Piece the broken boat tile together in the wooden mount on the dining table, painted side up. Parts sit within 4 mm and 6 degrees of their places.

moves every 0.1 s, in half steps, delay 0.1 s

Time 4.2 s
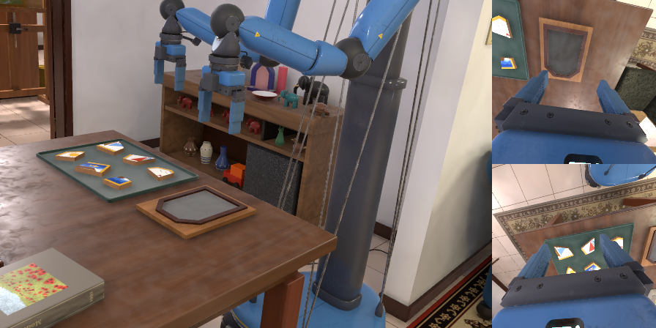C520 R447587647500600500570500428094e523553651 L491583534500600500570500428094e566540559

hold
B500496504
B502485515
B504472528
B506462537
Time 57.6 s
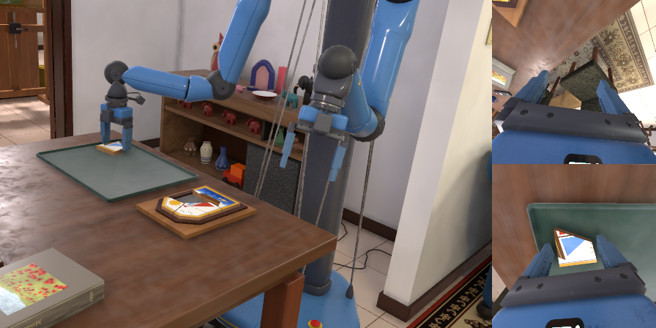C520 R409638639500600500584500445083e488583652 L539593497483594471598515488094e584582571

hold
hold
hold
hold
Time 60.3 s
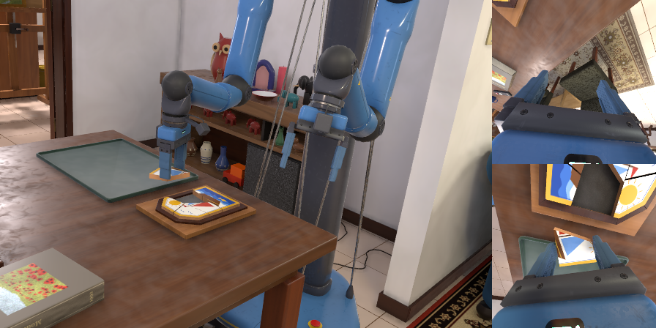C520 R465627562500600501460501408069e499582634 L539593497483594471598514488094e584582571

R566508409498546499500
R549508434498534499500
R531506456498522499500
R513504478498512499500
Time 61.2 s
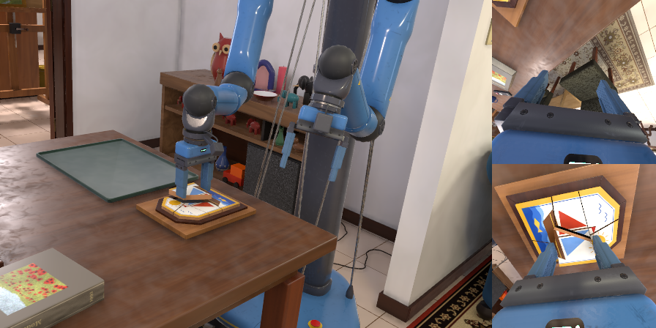C520 R479629543500600500431500427069e500578619 L539593497483594471598515488094e584582571

hold
hold
R500506500
R500512500
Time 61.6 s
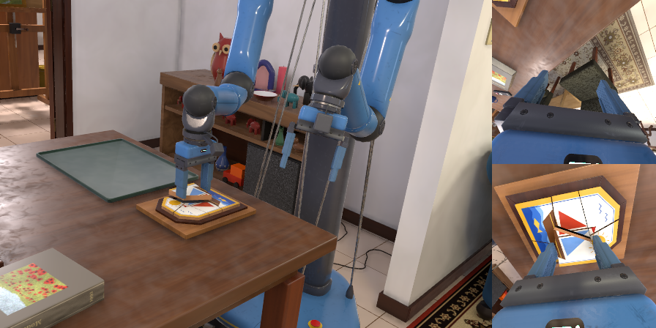C520 R479630543500600500432500427069e500578619 L539593497483594471598515488094e584582571

R500516500
R499516502
R499510502
R500504500
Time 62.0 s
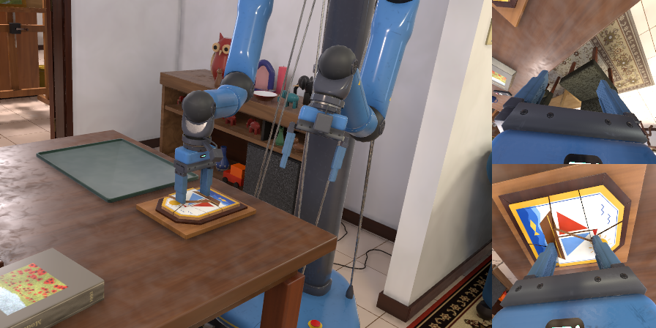C520 R479633543500600500432500427069e500578620 L539593497483594471598515488094e584582571

hold
hold
R500500500500500500510
R500500500500500500506
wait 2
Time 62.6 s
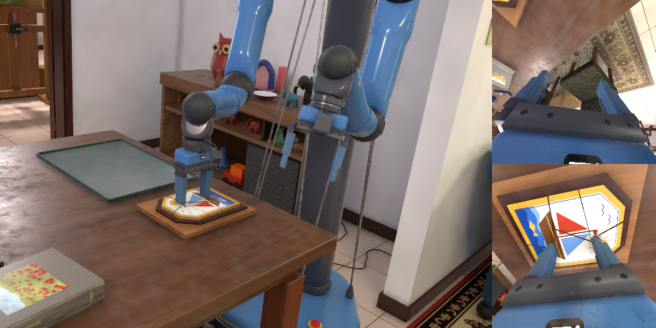C520 R479634543500600500432500427069e500578620 L539593497483594471598515488094e584582571

hold
hold
hold
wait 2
R500494500500500500519
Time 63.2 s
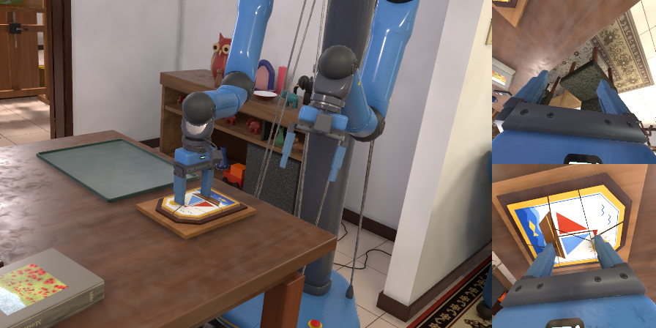C520 R479634543500600500432500427075e500578620 L539593497483594471598515488094e584582571

R502486501497500501500
R501466505495500501500
R503446511491500504500
R508426526484500504500
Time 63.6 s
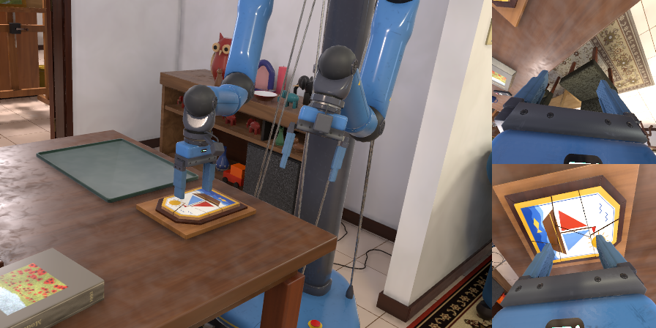C520 R479628543499600497432497427088e501578621 L539593497483594471598515488094e584582571

R510416541478500506500
R512422549478500506500
R513436548481500505500
R508458533486500503500
